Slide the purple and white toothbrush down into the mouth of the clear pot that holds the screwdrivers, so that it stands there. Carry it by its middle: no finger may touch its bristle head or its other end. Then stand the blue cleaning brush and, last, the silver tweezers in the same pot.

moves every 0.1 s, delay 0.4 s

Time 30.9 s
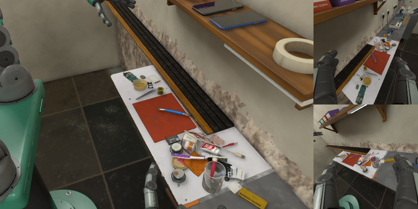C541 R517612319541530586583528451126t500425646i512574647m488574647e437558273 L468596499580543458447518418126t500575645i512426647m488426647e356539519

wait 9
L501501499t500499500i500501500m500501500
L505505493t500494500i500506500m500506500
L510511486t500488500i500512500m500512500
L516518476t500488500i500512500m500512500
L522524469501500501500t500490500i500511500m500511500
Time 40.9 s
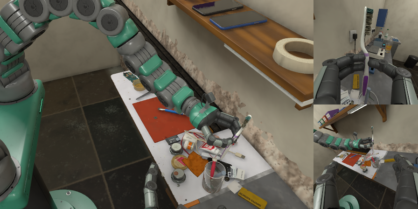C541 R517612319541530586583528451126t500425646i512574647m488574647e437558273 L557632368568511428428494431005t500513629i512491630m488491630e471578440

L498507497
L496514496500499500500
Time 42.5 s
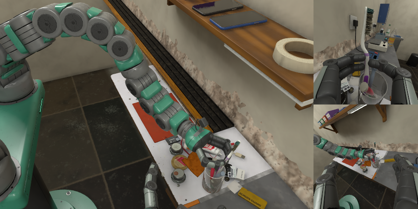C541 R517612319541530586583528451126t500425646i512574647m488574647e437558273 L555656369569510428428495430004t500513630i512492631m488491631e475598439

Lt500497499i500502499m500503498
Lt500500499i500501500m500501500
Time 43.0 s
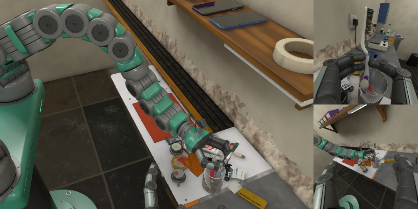C541 R517612319541530586583528451126t500425646i512574647m488574647e437558273 L555657369569510428428495430005t500513630i512492631m488491631e476599439

Lt500503500i500496500m500497500
Lt500508500i500490500m500491500
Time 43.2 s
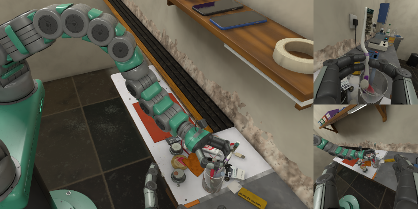C541 R517612319541530586583528451126t500425646i512574647m488574647e437558273 L555657369569510428428495430006t500514630i512492631m488491631e476599439

Lt500506500
Lt500503500
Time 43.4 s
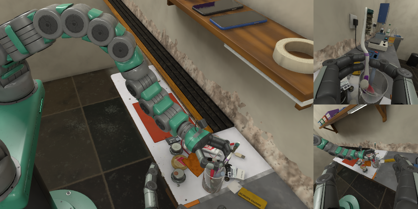C541 R517612319541530586583528451126t500425646i512574647m488574647e437558273 L555657369569510428428495430008t500515630i512491631m488490631e476599439

hold
hold
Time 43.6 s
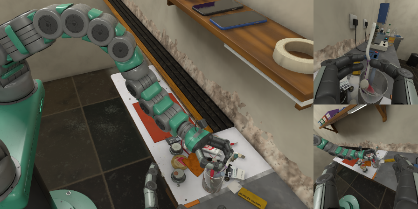C541 R517612319541530586583528451126t500425646i512574647m488574647e437558273 L555657369569510428428495430012t500517630i512488631m488488631e476599439

hold
hold
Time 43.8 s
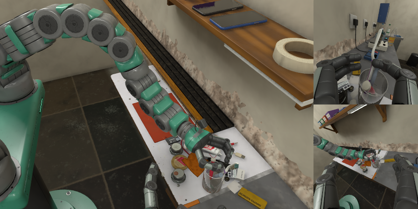C541 R517612319541530586583528451126t500425646i512574647m488574647e437558273 L555657369569510428428495430022t500522630i512482631m488482631e476599439

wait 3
L497497506501500501500
L494495512503501502500
L492493518505502504500
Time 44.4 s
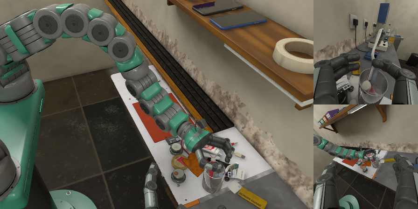C541 R517612319541530586583528451126t500425646i512574647m488574647e437558273 L555657369569510428428495430024t500521630i512480631m488480631e476599439

L490492522507502506500
L486493530511502510500
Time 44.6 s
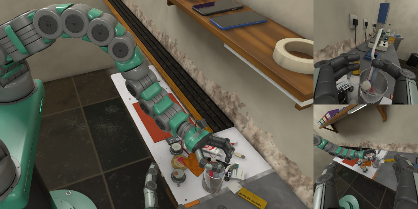C541 R517612319541530586583528451126t500425646i512574647m488574647e437558273 L555657369569510428428494430024t500521630i512480631m488480631e476599439

L481495537515503514500
L479497543518502517500
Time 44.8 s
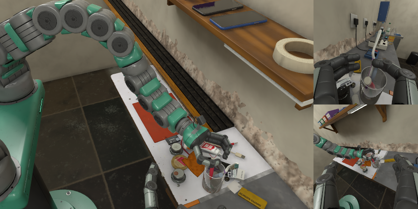C541 R517612319541530586583528451126t500425646i512574647m488574647e437558273 L553656372568513428428495431024t500521630i512480631m488480631e475596441

L480501545521500519500
L482503543521499519500
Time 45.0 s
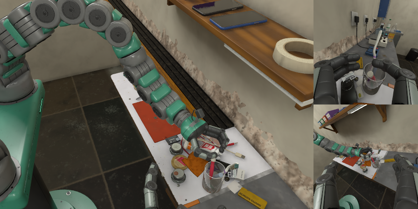C541 R517612319541530586583528451126t500425646i512574647m488574647e437558273 L551655378566521428427495431024t500521630i512480631m488480631e474591446

L485506539519497517500
L486507536517496516500e489474477
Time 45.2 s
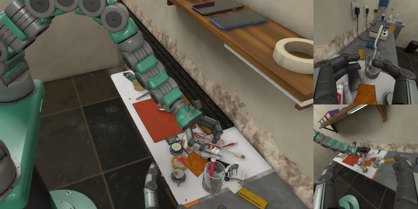C541 R517612319541530586583528451126t500425646i512574647m488574647e437558273 L546654386562536430427495432024t500521630i512480631m488480631e471581452

L487508535517494516500e490483476
L487511536517493517500e492490474
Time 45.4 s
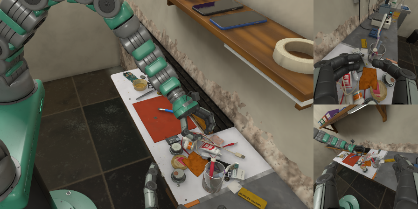C541 R517612319541530586583528451126t500425646i512574647m488574647e437558273 L542655396556554437427496431024t500521630i512480631m488480631e467570454

L486514537516492518500e495499477
L486516540516489519500e501505485
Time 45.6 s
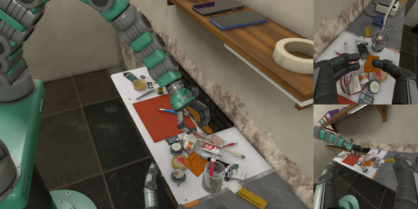C541 R517612319541530586583528451126t500425646i512574647m488574647e437558273 L538657404550568446429496429024t500521630i512480631m488480631e464562451

L487518544516486520500e509510496
L491520547514484521500e517517507
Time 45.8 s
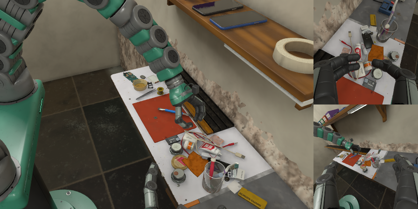C541 R517612319541530586583528451126t500425646i512574647m488574647e437558273 L535658412544579457433497426024t500521630i512480631m488480631e462558446

L493523549512483520500
L498521546510484517500
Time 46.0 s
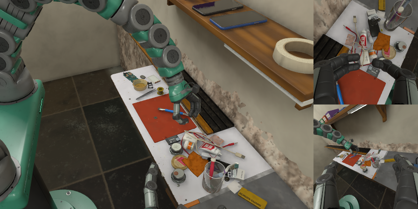C541 R517612319541530586583528451126t500425646i512574647m488574647e437558273 L532662421535589470438497421024t500521630i512480631m488480631e461557441

L501518540507487513500
L503513529504491508500
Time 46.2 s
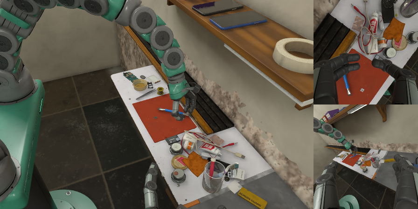C541 R517612319541530586583528451126t500425646i512574647m488574647e437558273 L529666431523596483447498415024t500521630i512480631m488480631e462559440

L503509518501495504500
L502505510500498502500
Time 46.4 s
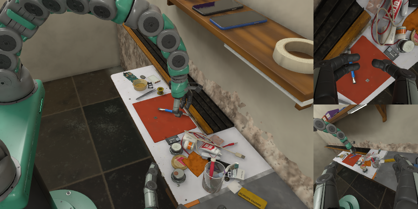C541 R517612319541530586583528451126t500425646i512574647m488574647e437558273 L528671441511599494459499409024t500521630i512480631m488480631e467564444

L501502505
hold
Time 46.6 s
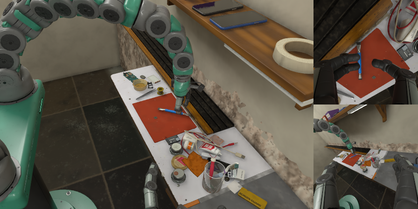C541 R517612319541530586583528451126t500425646i512574647m488574647e437558273 L528675450503600499467500406024t500521630i512480631m488480631e472570450

hold
hold
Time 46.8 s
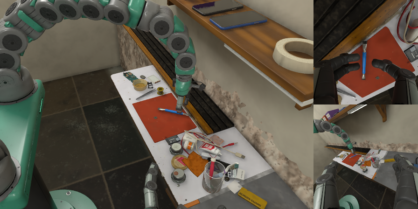C541 R517612319541530586583528451126t500425646i512574647m488574647e437558273 L529676453500600500470500405024t500521630i512480631m488480631e475572454

hold
L498507500500499500500
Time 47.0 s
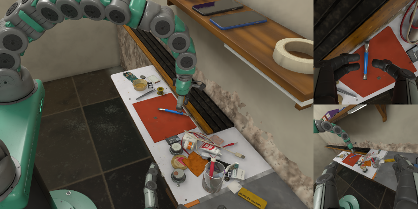C541 R517612319541530586583528451126t500425646i512574647m488574647e437558273 L529677454500600500470500405024t500521630i512480631m488480631e475573455

L497515500
L496519499500499500500
L497519499
L498515500
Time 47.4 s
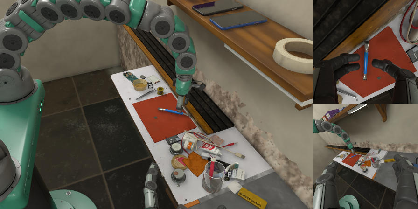C541 R517612319541530586583528451126t500425646i512574647m488574647e437558273 L529677454500600500470500405024t500521630i512480631m488480631e475573455

L499511500
L500506500
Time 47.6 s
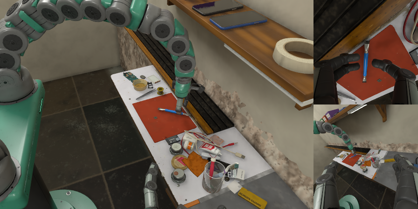C541 R517612319541530586583528451126t500425646i512574647m488574647e437558273 L528681454500600500471500404024t500521630i512480631m488480631e476575455

L500502500
hold
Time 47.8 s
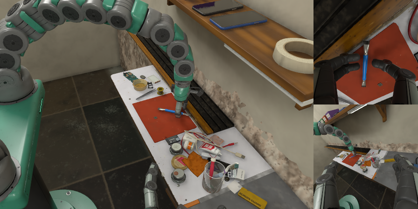C541 R517612319541530586583528451126t500425646i512574647m488574647e437558273 L527685453500600500471500404024t500521630i512480631m488480631e476577455

hold
Lt500496500i500503500m500503500
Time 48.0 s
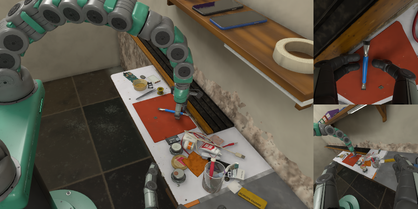C541 R517612319541530586583528451126t500425646i512574647m488574647e437558273 L527687453500600500471500404024t500521630i512480631m488480631e477579455

L500501500t500493500i500505500m500506500
Li500505500
Li500505499m500506499
